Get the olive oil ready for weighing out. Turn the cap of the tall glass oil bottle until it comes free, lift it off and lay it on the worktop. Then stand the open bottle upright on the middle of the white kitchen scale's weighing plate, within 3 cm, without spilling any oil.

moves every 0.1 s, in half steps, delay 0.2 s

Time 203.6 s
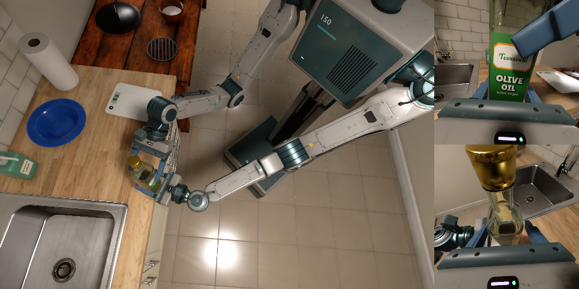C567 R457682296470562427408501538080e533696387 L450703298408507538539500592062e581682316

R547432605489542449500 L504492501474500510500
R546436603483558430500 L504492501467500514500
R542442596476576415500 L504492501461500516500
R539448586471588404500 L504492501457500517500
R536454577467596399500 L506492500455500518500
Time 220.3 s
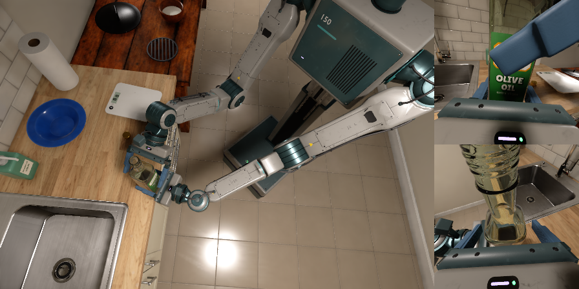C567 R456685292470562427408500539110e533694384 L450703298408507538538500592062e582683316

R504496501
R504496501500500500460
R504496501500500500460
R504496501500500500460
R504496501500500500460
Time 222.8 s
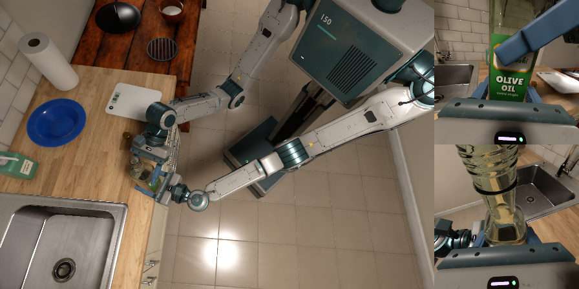C567 R455686292470562428408500539062e533694384 L450703298408507538538500592066e581682316

hold
hold
hold
L509494501
L531492493
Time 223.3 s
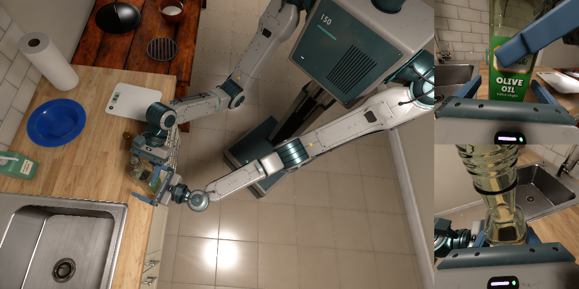C567 R455686292470562427408500539062e533695384 L450703298408507538538500592110e582683316

R504492505 L557492481
R498492521500504500500 L586490467
R491490545500510500500 L605488461
R480492579498520501500 L609486460
R472492607498528501500 L604488464
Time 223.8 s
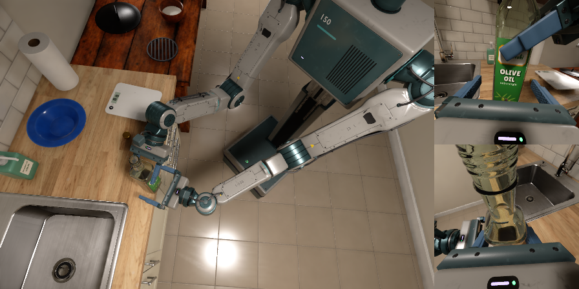C567 R455686293469562428408500540062e533695384 L458702294408507538538500593110e587689318

R464492628498532501500 L589488469
R461492638501534502500 L574490475
R460492642501536502500 L557490481
R460492642501536502500 L541492485
R460492644500538500500 L527494492
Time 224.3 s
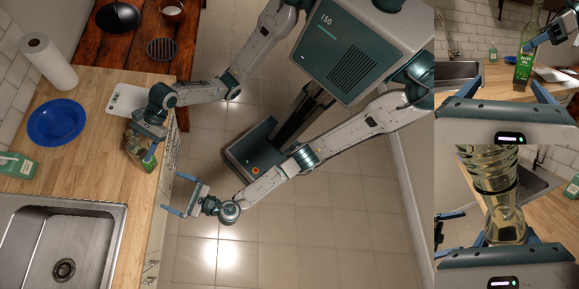C567 R448686315456562435417500556062e531701398 L476700287408507538538500593110e601700319

R461492646500538500500
R459492646501538502500 L508496500
R459492646499536502500
R461492646499536502500
R462492643501536502500
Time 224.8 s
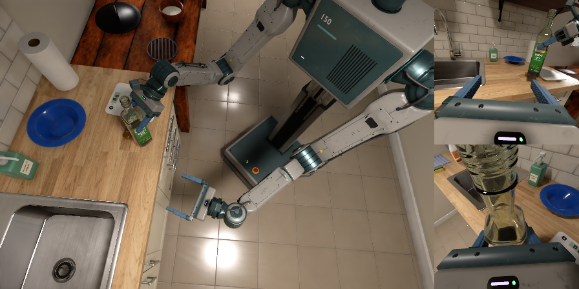C567 R440685344441562448434500575062e526704420 L480700285408507538538500592110e604702318

R464492641501536502500
R466492636500534500500
R469492625500532500500
R474494613501530502500
R477506597501526502500
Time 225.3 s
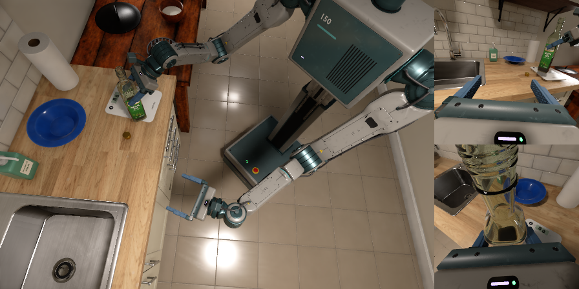C567 R432685372430562464454501589062e521701446 L480700285408507538538500592110e604702318

R483516581501520502500
R488526558500514500500
R495532539500510500500
R500530521
R503524510
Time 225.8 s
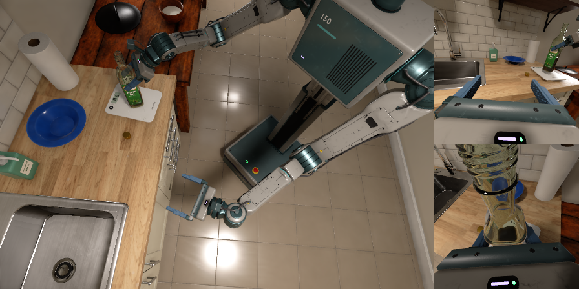C567 R427689389425562475468501595062e520694465 L480700286408507538538500592110e604702318

R505512503
hold
hold
hold
R504496501
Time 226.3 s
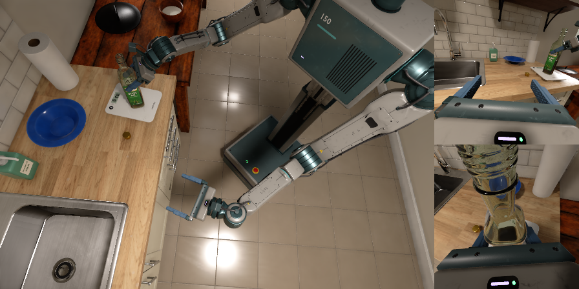C567 R426694390425562476470501595062e522695467 L480700285408507538538500592110e604702318

hold
L504498499
L502500499
hold
L502498499
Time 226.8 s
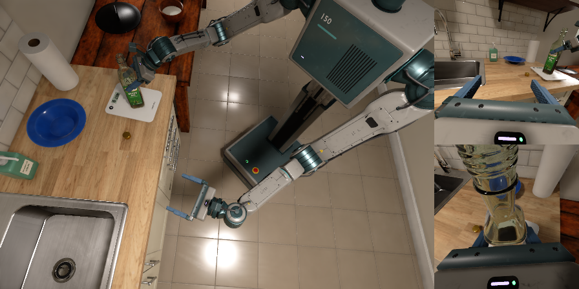C567 R427694390425561476470501595062e522695467 L480700285408507538538500592110e604702318

hold
hold
R504498501500500500540
R504498501500500500540
R504498501500500500540
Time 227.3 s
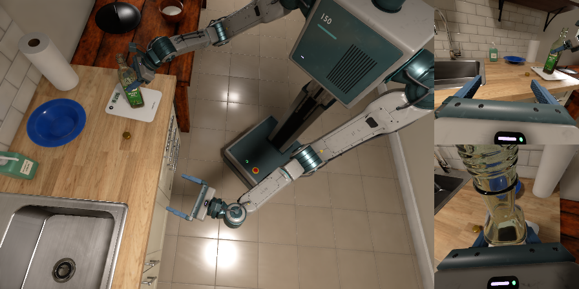C567 R427694390425561476470501595062e522695467 L480701285408507538538500592110e604702318

R502498501502500499540
R502498501502500499540
R502496499500500500536
hold
hold
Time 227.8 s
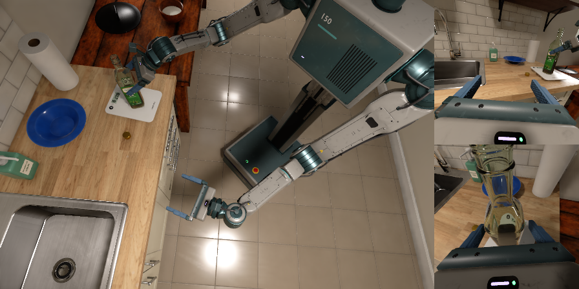C567 R427694391425562476470500595102e522695467 L480701285408507538538500592110e604702317

hold
hold
R509490501
R523480506
R541464512
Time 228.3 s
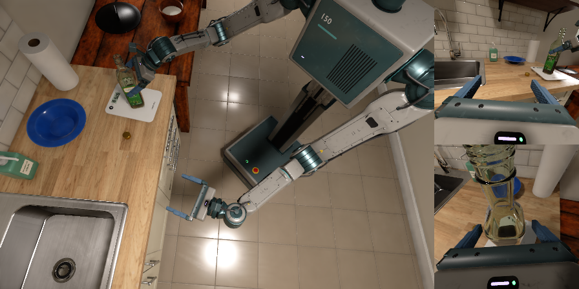C567 R427694390425561476470500595110e522695467 L480700285408507538538500592110e604702317

R565448520
R577436525
R581434525
R574438523
R565448520
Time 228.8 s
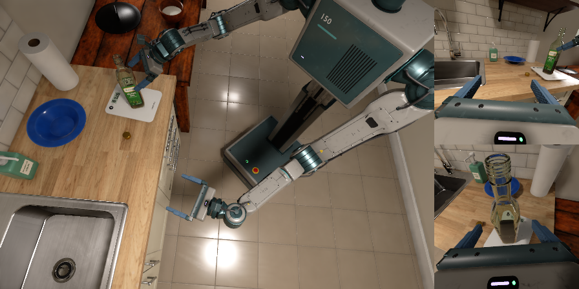C567 R436686393425561476470500595110e522691474 L480700285408507538538500592110e604702317

R553458515
R541468510
R530476508
hold
hold
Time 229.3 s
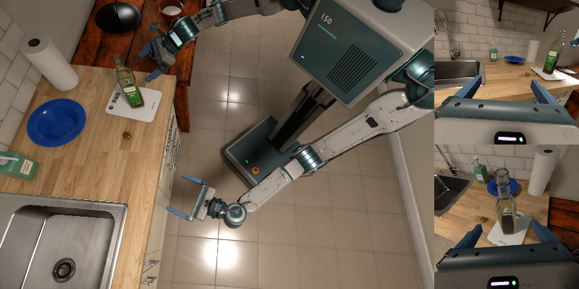C567 R447677397425561476470500595110e520683485 L480700285408507538538500592110e604702317

hold
hold
hold
hold
hold
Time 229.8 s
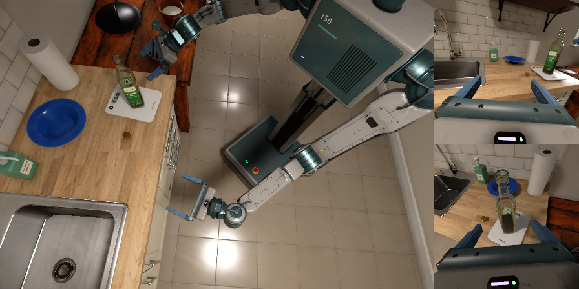C567 R448676397425562476470500595110e520681486 L480700285408507538538500592110e604702317

hold
hold
hold
hold
hold
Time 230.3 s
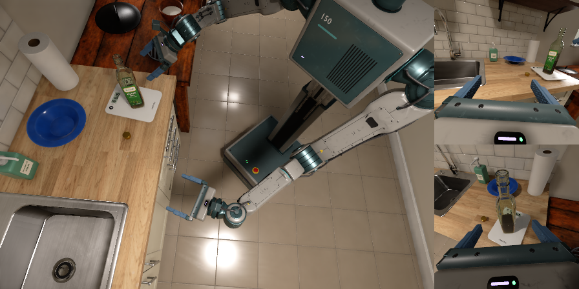C567 R448676397425562476470500595110e520681486 L480700285408507538538500592110e604702317

done
